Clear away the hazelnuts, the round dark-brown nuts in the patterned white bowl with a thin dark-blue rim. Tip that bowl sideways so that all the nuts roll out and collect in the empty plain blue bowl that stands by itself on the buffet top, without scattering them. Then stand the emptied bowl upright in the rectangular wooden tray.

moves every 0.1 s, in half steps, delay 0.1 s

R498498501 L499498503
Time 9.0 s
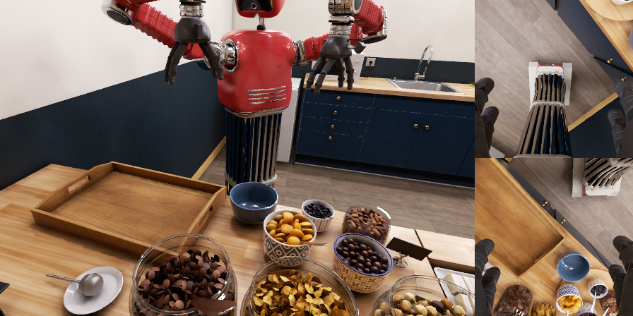C527 R471536446500600500587500550126t518426647i518574647m482574647r482426647e408490496 L576545464500600500413500450126t518574647i518426647m482426647r482574647e628502526

R498500496499498498500
R494502489496494493500
R488506477494488485500
R481512465492482480500
R478522453490476476500
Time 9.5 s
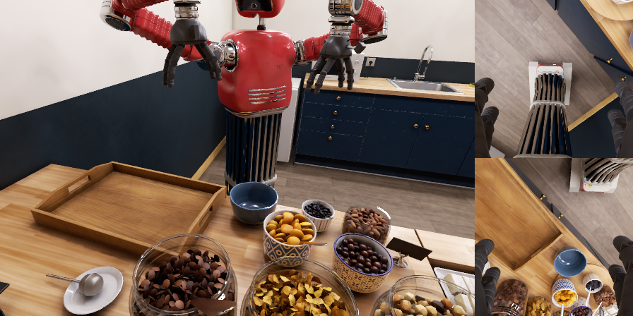C527 R470538441510599497582494557126t518426647i518574647m482574647r482426647e404499495 L576545464500600500413500450126t518574647i518426647m482426647r482574647e628502526

R478526446486472473500
R482530444483470473500e478584493 L500496500
R486536439482468473500e484534513
R485542433478464475500e486510521
R492550428474462475500
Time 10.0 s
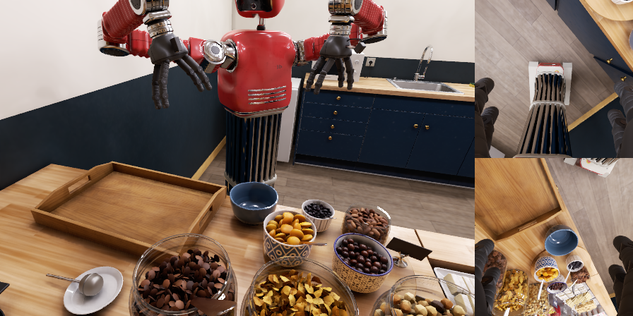C527 R466547425536593489559486579126t518426647i518574647m482574647r482426647e398516494 L576545464500600500413500450126t518574647i518426647m482426647r482574647e628502526

R499558420467458476500
R512560415465456480500
R525558415460454485500
R540546421459456490500
R551536421458454493500
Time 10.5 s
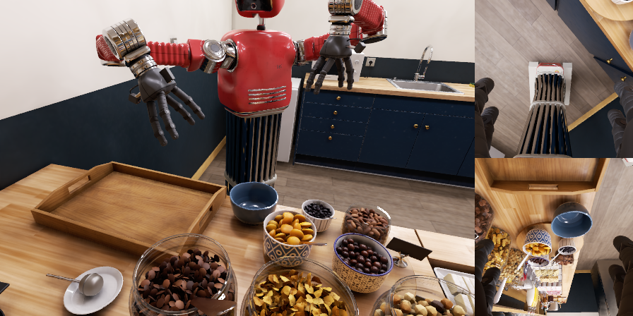C527 R471562402557580481522508597126t518426647i518574647m482574647r482426647e401529486 L576545464500600500413500450126t518574647i518426647m482426647r482574647e628502526

R563524426458454497500
R574516430455456501500
R585506433454456504500
R587502438455458508500
R592500443455458512500
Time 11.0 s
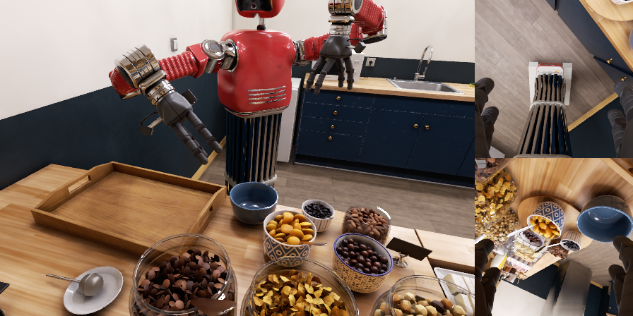C527 R491567383565572477482545588126t518426647i518574647m482574647r482426647e419549468 L576545464500600500413500450126t518574647i518426647m482426647r482574647e628502526

R595500448456458514500
R595500453456460514500
R594500455455460517500
R591498459456462519500
R592496461454462520500
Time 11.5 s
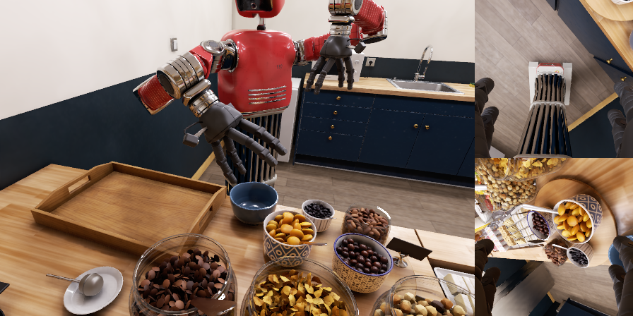C527 R517567370564572473446568550126t518426647i518574647m482574647r482426647e443552455 L576545464500600500413500450126t518574647i518426647m482426647r482574647e628502526

R589492463455464521500
R585488464455464521500
R583486468454464524500
R579484470452464525500
R576480472455466526500
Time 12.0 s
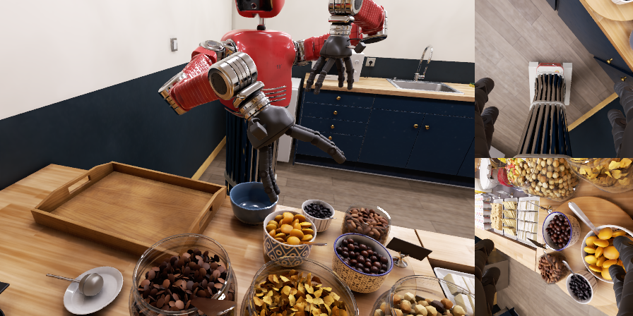C527 R539565360560572464423564499126t518426647i518574647m482574647r482426647e463548448 L576545464500600500413500450126t518574647i518426647m482426647r482574647e628502526

R576476472455466526500
R570474475455468526500
R567472476454468529500
R562468477454468529500
R560468477454470529500
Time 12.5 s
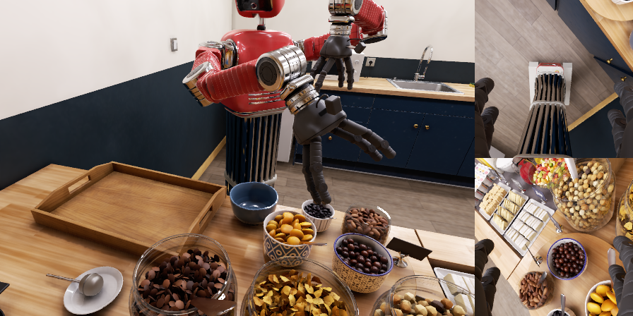C527 R558559352555569453418532453126t518426647i518574647m482574647r482426647e482539447 L576545464500600500413500450126t518574647i518426647m482426647r482574647e628502526

R552472482459476526500
R543472487466480522500
R528478490475486517500
R520484494483490511500
R511490499489494506500
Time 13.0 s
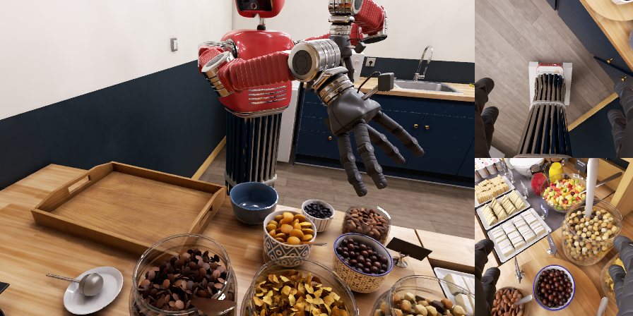C527 R568554348551565444425502434126t518426647i518574647m482574647r482426647e493534448 L576545464500600500413500450126t518574647i518426647m482426647r482574647e628502526

hold
R498496501
hold
hold
hold
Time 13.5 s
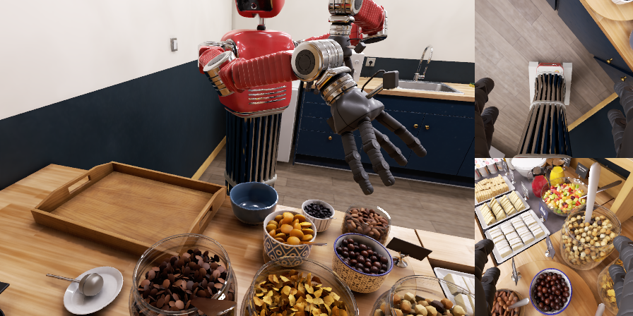C527 R569553348551564443425500433126t518426647i518574647m482574647r482426647e493534448 L576545464500600500413500450126t518574647i518426647m482426647r482574647e628502526

hold
R497494504
hold
hold
R499496503
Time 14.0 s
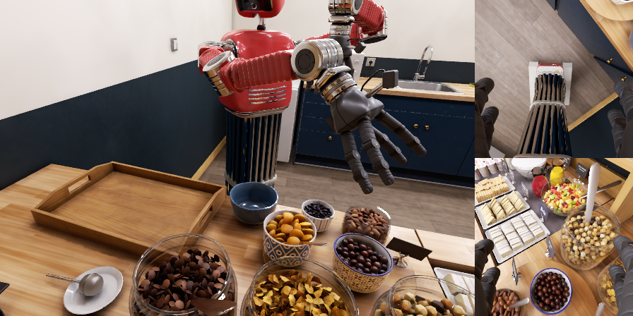C527 R569553348551564443425500434126t518426647i518574647m482574647r482426647e493534448 L576545464500600500413500450126t518574647i518426647m482426647r482574647e628502526

hold
L499498503
R499504503e500504500 L499506503e501514497
R499518503e497516499 L498520501e502532495
R498534501e495528496 L498534501e503546494
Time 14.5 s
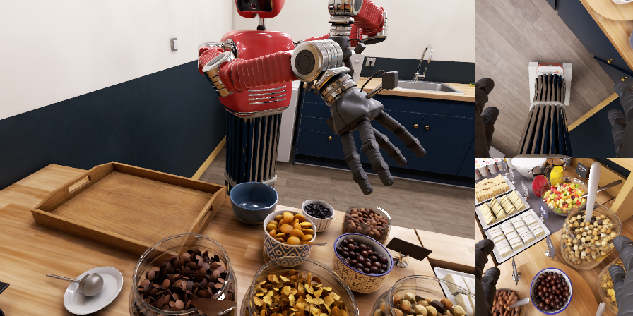C527 R569555348551564443425500434126t518426647i518574647m482574647r482426647e493535448 L576547464500600500413500451126t518574647i518426647m482426647r482574647e628505525

R498544501e494536497 L500544500e504554495
R501538502500500500500e494534497 L500538500e504548495
R499534503e495534496 L499534503e503544496
R499530503e495534496 L499532503e503542496
R498534501e495536496 L499532503e503542496
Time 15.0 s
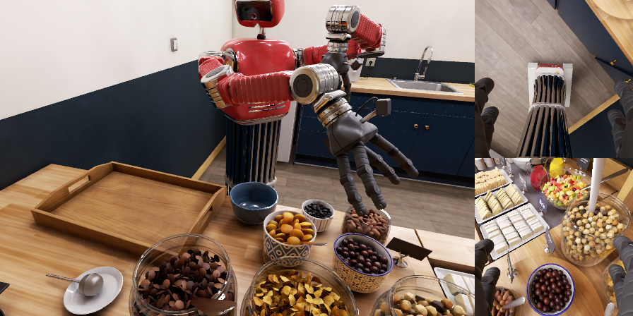C527 R569565348551564443425500434126t518426647i518574647m482574647r482426647e491543447 L576557464500600500413500450126t518574647i518426647m482426647r482574647e629515524

R498534501e495538496 L498534501e503544496
R499534503e495538494 L499536503e503544494
R499530503e495534496 L499532503e503542496
R499528503e495532496 L499530503e503538496
R499528503e495532496 L499528503e501538497
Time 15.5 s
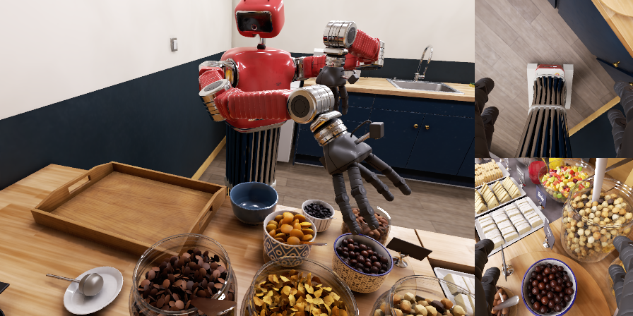C527 R569576348551564443425500434126t518426647i518574647m482574647r482426647e489554445 L576568464500600500413500450126t518574647i518426647m482426647r482574647e630528523

R498528501e495534494 L498528501e502538495
R498532501e493536495 L498532501e502542495
R499534503e492538493 L499534503e503544494
R499526503e492536493 L499528503e503544494
R497512504e495526494 L499516503e500536496
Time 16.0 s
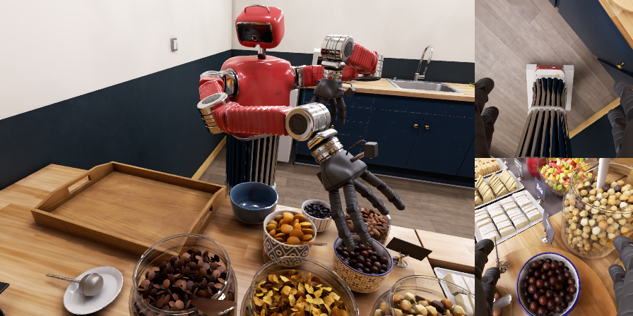C527 R569584348551564443425500434126t518426647i518574647m482574647r482426647e488562444 L576576464500600500413500451126t518574647i518426647m482426647r482574647e631537521

L497504504
hold
hold
hold
hold
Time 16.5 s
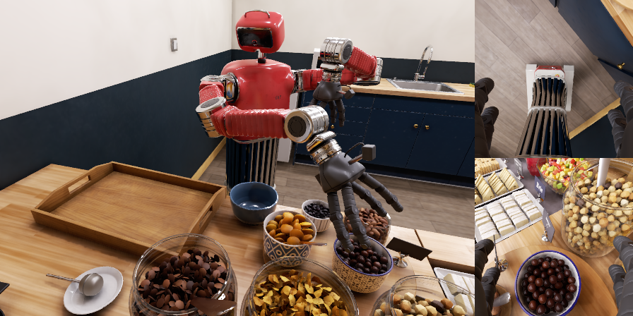C527 R568585348551564443425500434126t518426647i518574647m482574647r482426647e487565443 L576577464500600500413500450126t518574647i518426647m482426647r482574647e631541521

R501500502500504500500
R501500506501512502500
R504504507504520503500
R506510508504528503500
R505514509504534503500
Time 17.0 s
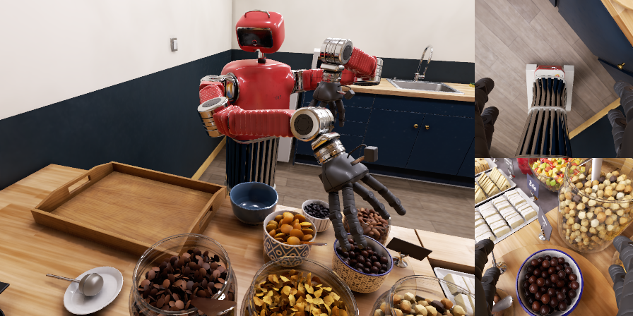C527 R569587349542566438417500444126t518426647i518574647m482574647r482426647e488565443 L576577464500600500413500450126t518574647i518426647m482426647r482574647e631541521

R505514509505536502500
R505512509506536503500
R504514507506536503500
R506516508504536503500
R504516507504536503500
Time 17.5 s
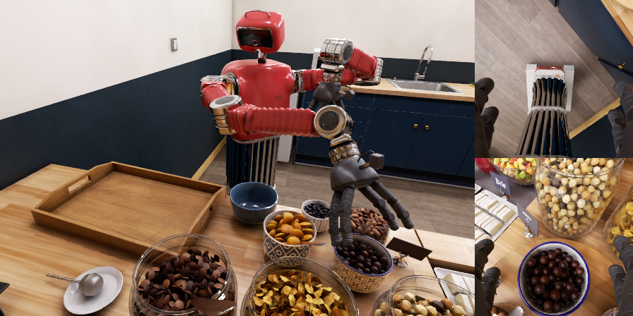C527 R570591350521570432404500471126t518426647i518574647m482574647r482426647e496563445 L576577464500600500413500450126t518574647i518426647m482426647r482574647e631541521

R504516507505534502500
R504514507504532500500
R503510505503524501500
R500506504501516502500
R500500504500508500500
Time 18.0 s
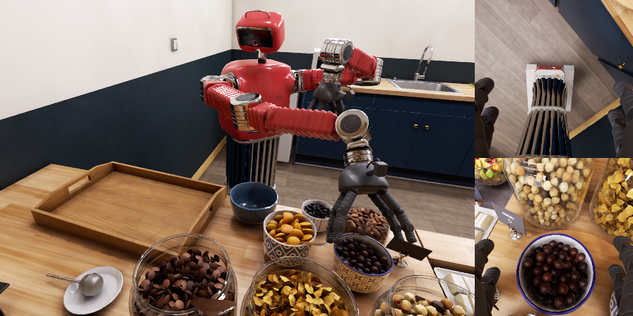C527 R570596351500572431400500499126t518426647i518574647m482574647r482426647e512562450 L576578464500600500413500450126t518574647i518426647m482426647r482574647e631541521

hold
hold
hold
R499504503
R499512503503500501500
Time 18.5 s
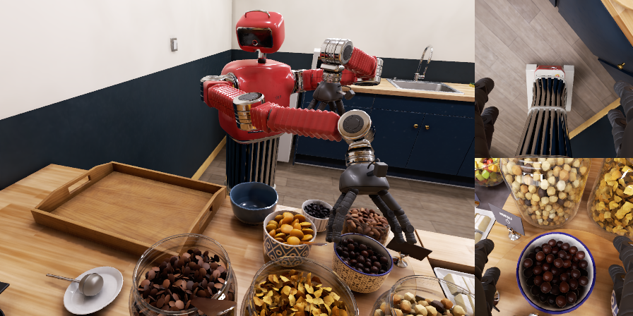C527 R570596352500572431400500500126t518426647i518574647m482574647r482426647e512562450 L576577464500600500413500450126t518574647i518426647m482426647r482574647e631541521

R499524503504502500500
R503532505506502499500
R501536506
R498532505504500500500
R497528504
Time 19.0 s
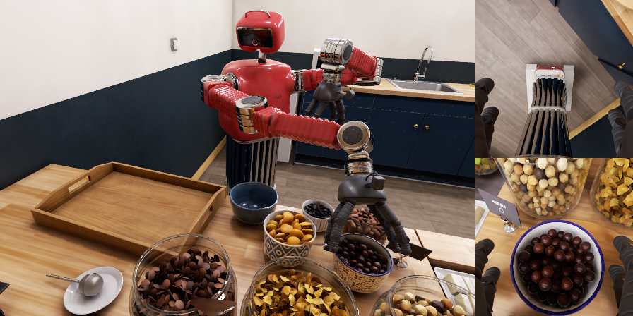C527 R570605352499575434400500501126t518426647i518574647m482574647r482426647e515565451 L576578464500600500413500450126t518574647i518426647m482426647r482574647e631542521

R500524504503500501500
R500518504
R499514503502500499500
R499508503
R499504503
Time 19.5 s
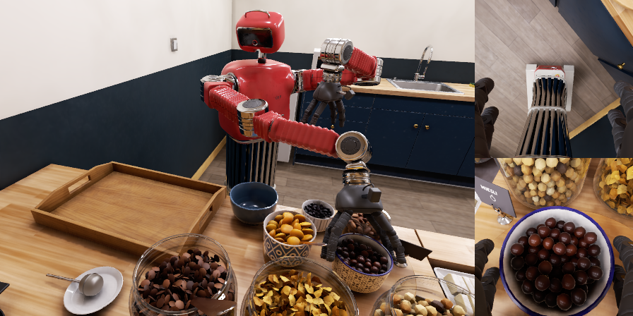C527 R571611353499577436400500501126t518426647i518574647m482574647r482426647e516568451 L576578464500600500413500450126t518574647i518426647m482426647r482574647e631542521

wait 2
Rt500502500i500499500m500499500r500501500
Rt500505500i500495500m500495500r500505500
hold
Rt500504500i500496500m500496500r500504500
Rt500503500i500496500m500496500r500504500
Rt500503500i500496500m500496500r500504500
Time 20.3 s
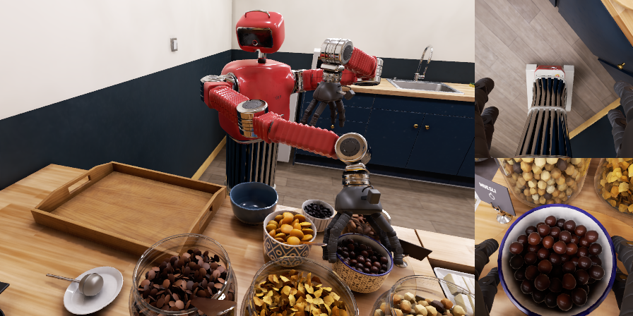C527 R571611353499577436400500501118t518433647i518567647m482567647r482433647e515568451 L576578464500600500413500450126t518574647i518426647m482426647r482574647e631542521

Rt500503500i500496500m500496500r500504500
Rt500503500i500501500m500496500r500504500
Rt500503500m500496500r500504500
Rt500503500i500501500m500496500r500504500
Rt500503500m500501500r500504500
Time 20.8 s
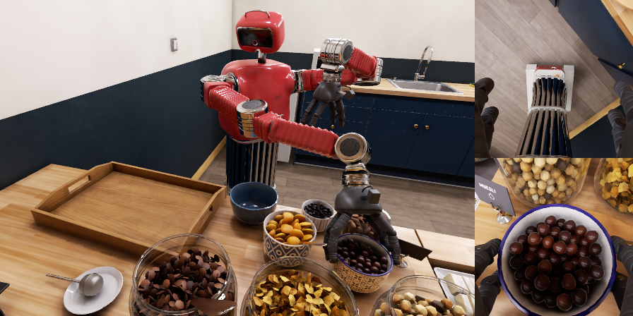C527 R570611353499577436400500501112t518438647i518567647m482562647r482440647e515568451 L576578464500600500413500450126t518574647i518426647m482426647r482574647e631542521

Rt500503500r500504500
Ri500501500r500504500
Rt500502500r500504500
Rt500502500r500504500
Rt500502500r500499500
Rt500509501i500483503m500483502r500516500
Rt500522501i500463503m500464501r500534498
Rt500533498i500449498m500449496r500549491
Ri500451498m500451496r500548492
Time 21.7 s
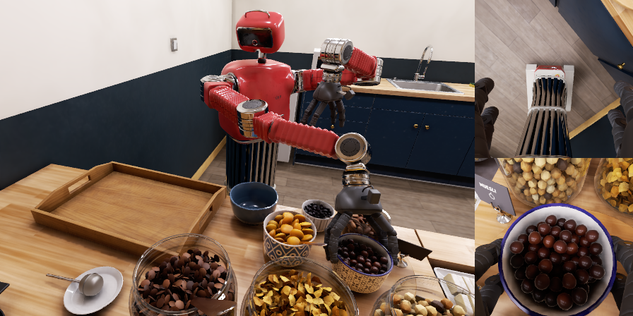C527 R571611353499577436400500501105t519443647i518563648m482560647r482446647e515568451 L576578464500600500413500450126t518574647i518426647m482426647r482574647e631542521

Rt500533497i500449496m500450494r500548491
Rt500534497r500549490
Ri500448496m500449494
hold
hold
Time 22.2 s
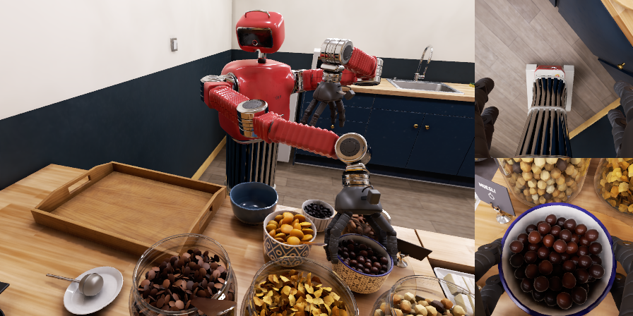C527 R571611353499577436400500501104t519443647i518563648m482559647r482447647e516568451 L576578464500600500413500450126t518574647i518426647m482426647r482574647e631542521

hold
hold
hold
R499494503
R496490502500502500500
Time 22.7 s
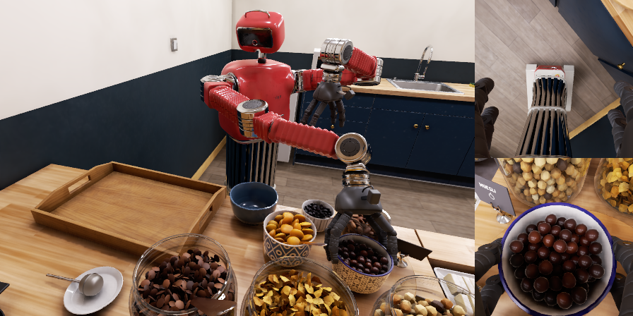C527 R571611353499577436400500501104t519443647i518563648m482559647r482447647e516568451 L576578464500600500413500450126t518574647i518426647m482426647r482574647e631542521

R493480499
R490466498
R487450500
R485436501
R484424504500502500500
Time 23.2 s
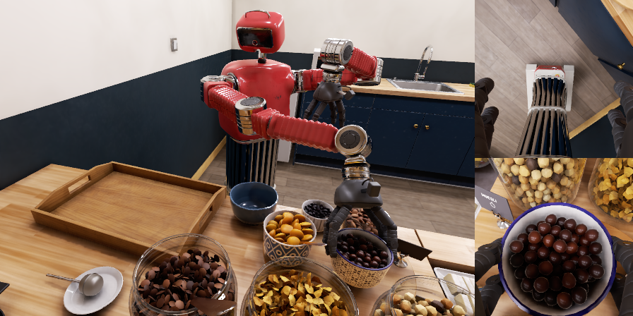C527 R568603352499577436400500502104t519443647i518563648m482559647r482447647e513564450 L576578464500600500413500450126t518574647i518426647m482426647r482574647e631541521

R487416509500504500500
R487418523498508501500
R483422536498514501500
R478436552500522500500
R474448568500528500500
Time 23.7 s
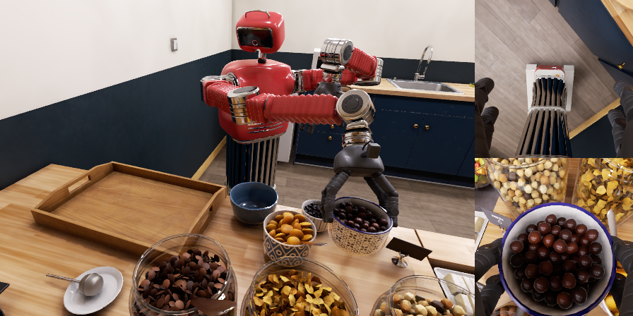C527 R564586357493577436400500510104t519443647i518563648m482559647r482447647e509557449 L576578464500600500413500450126t518574647i518426647m482426647r482574647e631542521

R474464579500534500500
R470476586500536500500
R468490586502538499500
R468498586502538499500e481496494
R470504581505536497500e480484497
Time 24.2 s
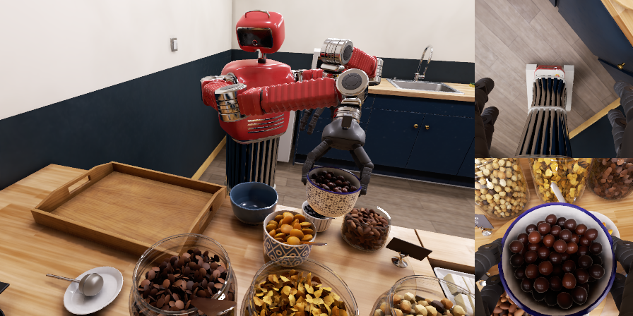C527 R556580380473577442410501543104t519443647i518563648m482559647r482447647e498554446 L576578464500600500413500450126t518574647i518426647m482426647r482574647e631542521

R471508578508536494500e476478497
R470508577510534488500e472476499 Le500498500
R473510573511532487500e470474500
R474510570515532485500e470476500
R474510572517532484500e464476501
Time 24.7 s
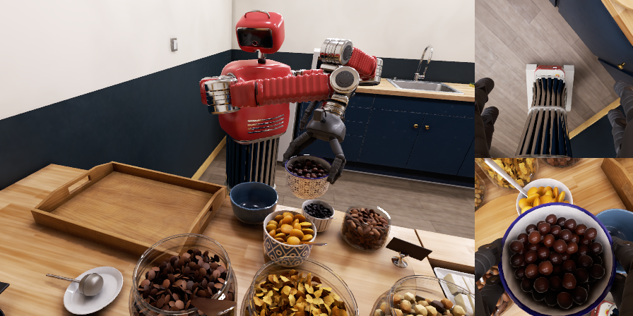C527 R549584397466583456424504565104t519443647i518563648m482559647r482447647e492549445 L576578464500600500413500450126t518574647i518426647m482426647r482574647e631542521

R473508573517532484500e462474502
R471506569517530484500e462476502
R476506562516528487500e463478503
R479506554515524490500e471478504
R486502541511518492500e479482504
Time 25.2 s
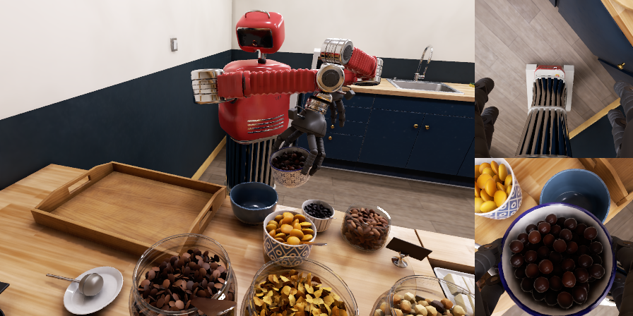C527 R542588416469592478446502584104t519443647i518563648m482559647r482447647e480542446 L576578464500600500413500450126t518574647i518426647m482426647r482574647e631541521

R491500525509512495500e486490503
R496496513e494498501
Re498498501
hold
hold
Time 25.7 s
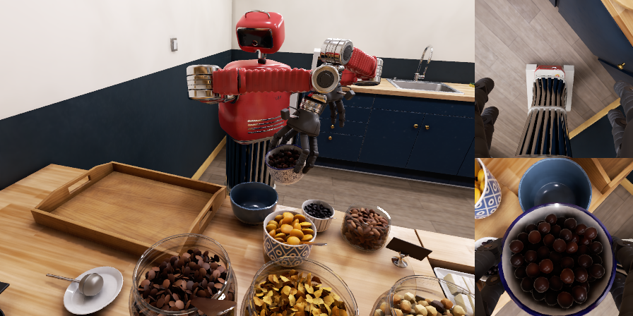C527 R540588419470594483451500587104t519443647i518563648m482559647r482447647e478540446 L576578464500600500413500450126t518574647i518426647m482426647r482574647e631541521

hold
hold
hold
R499496503502500495500
R496498502504500491500e483494502
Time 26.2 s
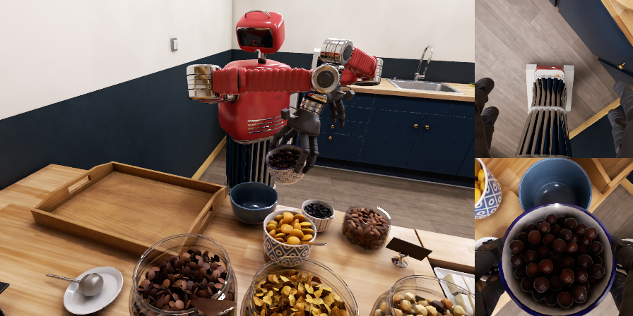C527 R541588420470594483451500587104t519443647i518563648m482559647r482447647e478540446 L576578464500600500413500450126t518574647i518426647m482426647r482574647e631541521

R490500498508500485500e468492503
R487502496511500478500e458498502
R487506496515500472500
R484508495517500468500
R483504493519498467500
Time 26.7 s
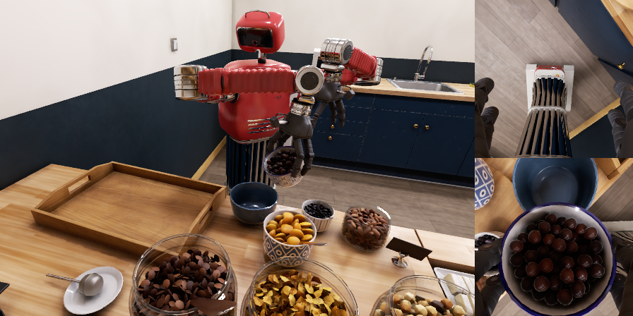C527 R539591419488599493451500587104t519443647i518563648m482559647r482447647e469541447 L576577464500600500413500450126t518574647i518426647m482426647r482574647e631541521

R480500492519500467500
R478498493519500467500t499535496i500448495m500449493
R477494491519500467500
R478494489519500467500
R478494489517500468500
